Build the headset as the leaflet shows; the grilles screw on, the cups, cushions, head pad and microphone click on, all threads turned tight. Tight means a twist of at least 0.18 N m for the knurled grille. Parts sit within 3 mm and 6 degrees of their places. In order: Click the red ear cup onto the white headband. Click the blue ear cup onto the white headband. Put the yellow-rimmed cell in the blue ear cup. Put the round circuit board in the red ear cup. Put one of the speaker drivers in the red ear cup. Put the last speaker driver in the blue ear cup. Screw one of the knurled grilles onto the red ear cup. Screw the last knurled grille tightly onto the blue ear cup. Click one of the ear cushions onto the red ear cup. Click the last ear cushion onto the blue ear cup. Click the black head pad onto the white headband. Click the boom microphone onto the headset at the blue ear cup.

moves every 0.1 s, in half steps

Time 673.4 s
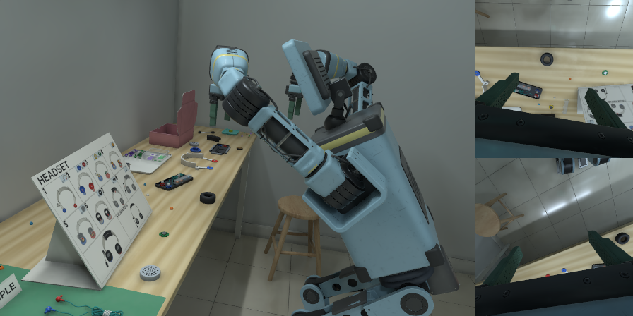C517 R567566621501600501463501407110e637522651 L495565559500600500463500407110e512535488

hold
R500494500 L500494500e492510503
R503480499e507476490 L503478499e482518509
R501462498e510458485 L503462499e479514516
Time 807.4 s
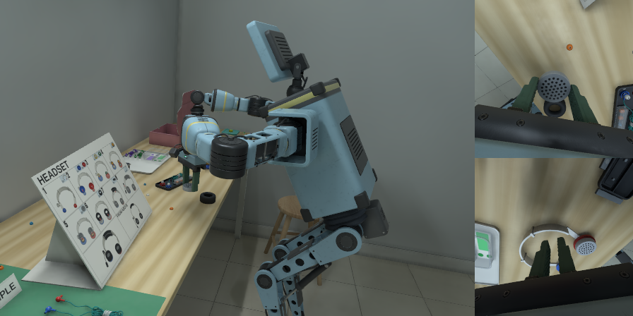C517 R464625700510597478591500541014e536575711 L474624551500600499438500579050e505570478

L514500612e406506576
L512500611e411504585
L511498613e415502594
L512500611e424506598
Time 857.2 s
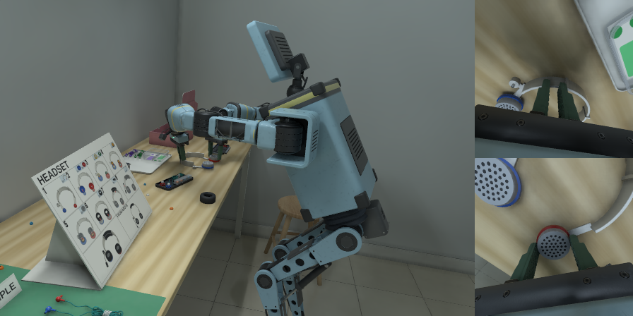C517 R488640688500600500423500564059e554585728 L452637664520597513447499585014e480576591

hold
R500500500500500500500
R502500501500476500500
R500502500500430500500e501488503
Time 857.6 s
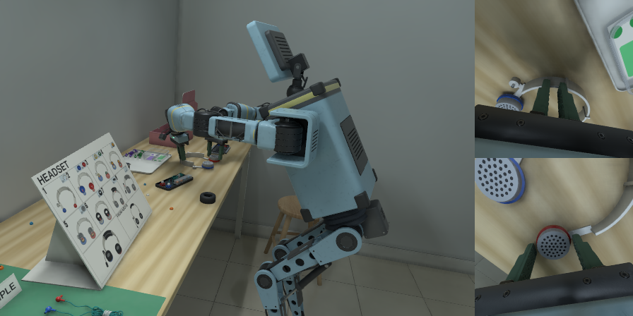C517 R488640688500600500415500553061e554585728 L452637664520597513447499585014e480576591

R500502500502398501500
R500500500502390501500
R501500498500388500500
R500500500500388500500e501488503
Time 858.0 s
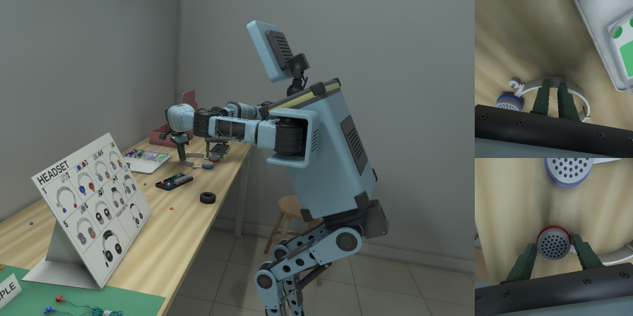C517 R488640687500600500404500473061e554583728 L452637664520597513447499585014e480576592

R500500500500388500500
R500500500502388501500
R500502500502412501500
R500502500500458500500
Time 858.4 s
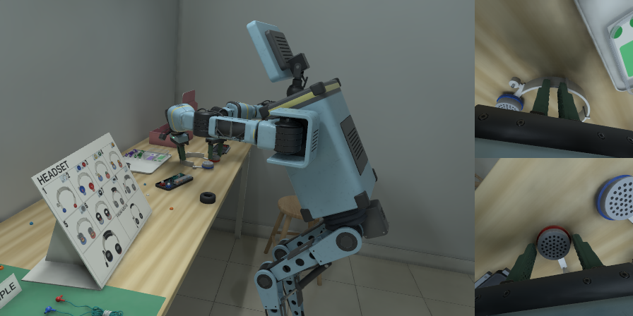C517 R488640687500600500443500418061e553581728 L452637664520597513447499585014e480576592

hold
R500500500500500500500
hold
R499500502500500500495
hold
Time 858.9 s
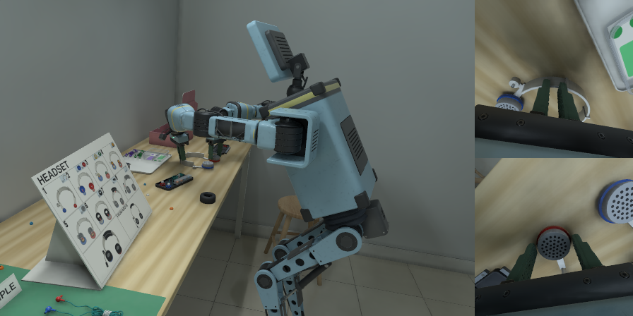C517 R488640687500600500445500417056e554581728 L452637664520597513447499585014e480576592

R500500500500500500495
hold
R500500500500500500495
hold
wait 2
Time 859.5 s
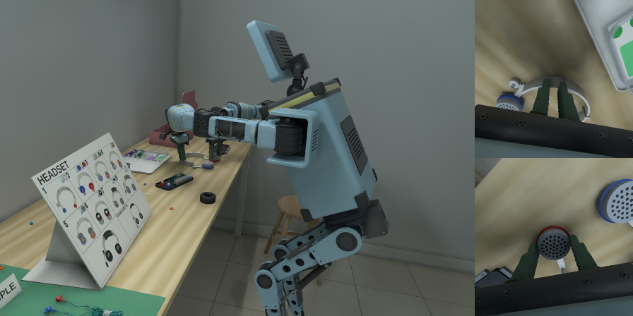C517 R488640687500600500445500417051e554581728 L452637664520597513447499585014e480576592

R500500500500518500500
R500500500500548500500e498498499
R500500500498568499500
R500500500498574499500
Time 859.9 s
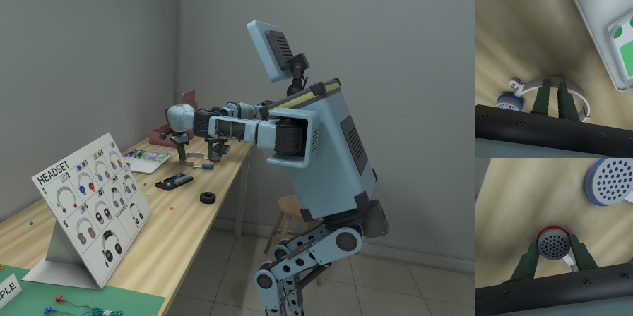C517 R488640687500600500418500442051e554581728 L452637664520597513447499585014e480576592

R499500502500576500500e500502500
R499500502500576500500
R500500500498576499500
R500500500498576499500
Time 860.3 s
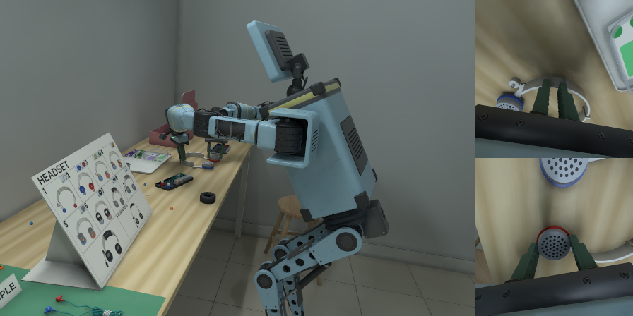C517 R488640687500600500400500496051e554583728 L452637664520597513447499585014e480576592

R500500500500568500500e500500500
R500500500500554500500
R500500500500538500500
R499500502500526500500
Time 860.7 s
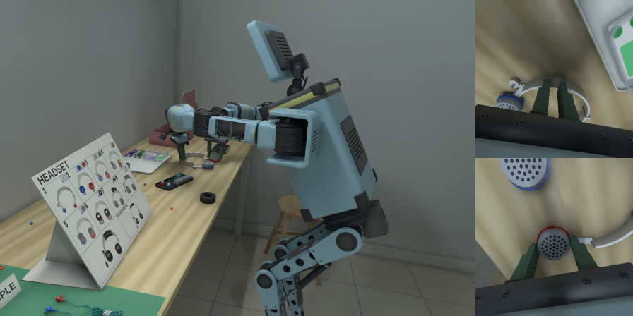C517 R488640687500600500405500531051e554583728 L452637664520597513447499585014e480576592

R499500502500516500500
hold
hold
hold
R499500502500504500500
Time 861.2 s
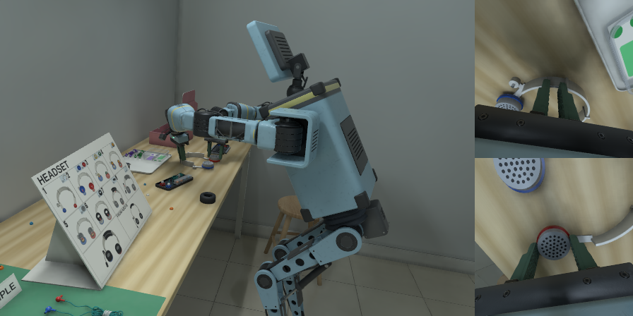C517 R488640687500600500406500535051e554583728 L452637664520597513447499585014e480576592

R499500502500520500500
R500500500500538500500
R500500500500544500500
R498500499500540500500
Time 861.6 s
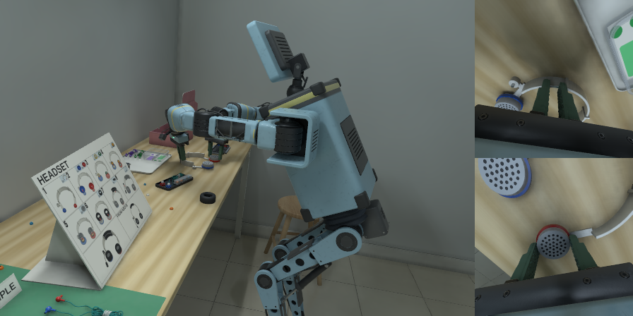C517 R489640687500600500416500554051e554584728 L452637664520597513447499585014e480576592

R497500501500532500500
R497500501500522500505
R496500503500514500500e498496499
hold
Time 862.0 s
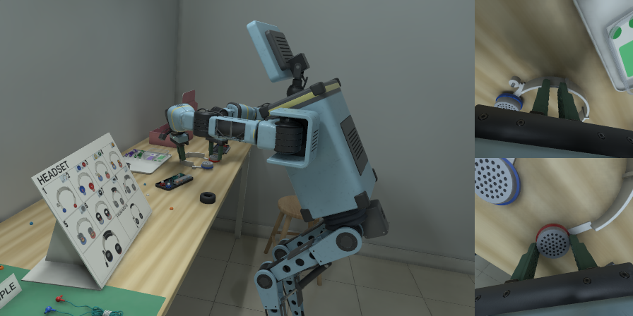C517 R489640687501600500425500566051e554585728 L451637664520597513447499585015e480576592

hold
L503506499
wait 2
R496500500499504502517
hold
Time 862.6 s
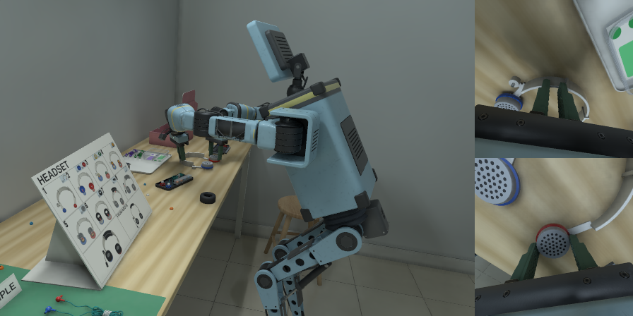C517 R489640687500600500425500567058e554584728 L451637664520597513447499585014e481576592

R497500501500504500500
hold
R500486500 L503494499
R500464500 L503472499
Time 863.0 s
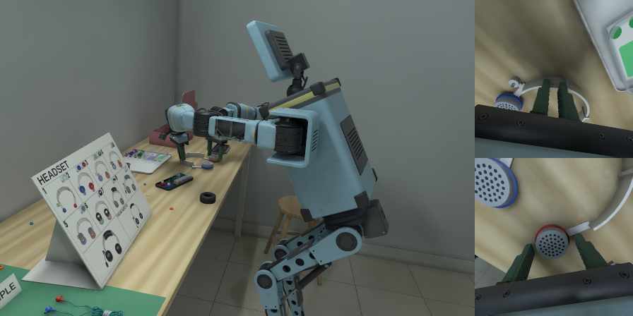C517 R488639687500600500427500568068e554584728 L452636664520597513447500585014e480576592

R499436502500494500500 L504444491499500502500
R498410504500484500500e496450504 L510424476497500505500
R490404511500478500500 L518432455495500506500
R478414522500478500500 L527458437496500504500
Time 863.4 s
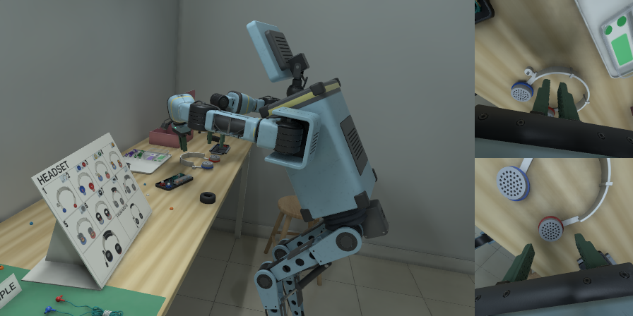C517 R487622689500600500420500561068e553575728 L454623659517598511447499585014e475567583

R465428534500480500500 L533482425496500504500
R449442548500478500500 L538496414495500506500
R439456559500476500500 L542502407495500506500
R446472554502476501500 L545506402495500506500
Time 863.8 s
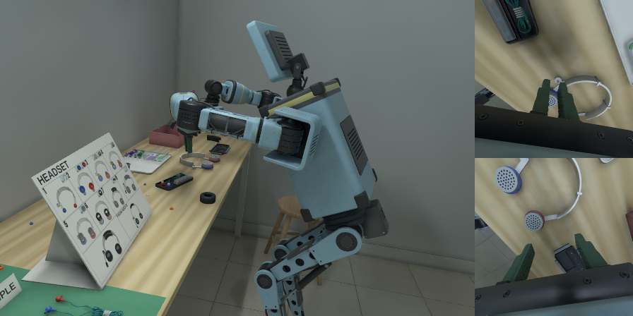C517 R477609699500600499411501547068e548568725 L462621641512599508447499585014e469563561

R457484541502478501500 L545506402495500506500e494480405
R478494522502486501500 L545506402495500506500
R494500508 L544506403495500506500
L543506405495500506500
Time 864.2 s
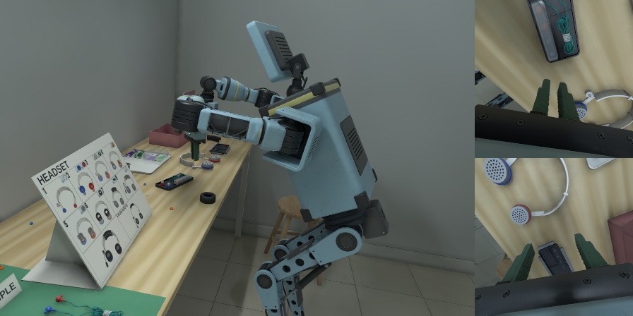C517 R472606704500600500407500537068e545567722 L471622620506600505447499585014e469559541

L540506411493500505500
L532506427493500505500
L523504449495500506500
R500500500 L511502474
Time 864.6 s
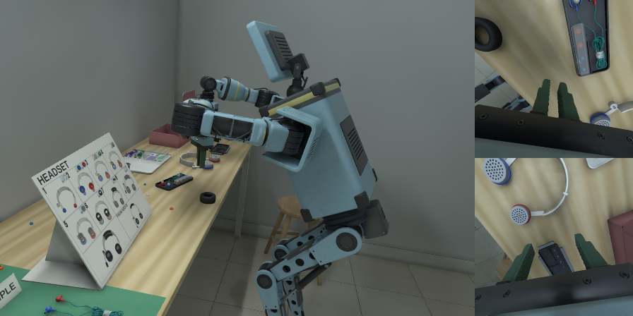C517 R472606704500600500407500537068e545567722 L478623604500600501447499585014e471559527

L504500491497500501500
hold
hold
hold
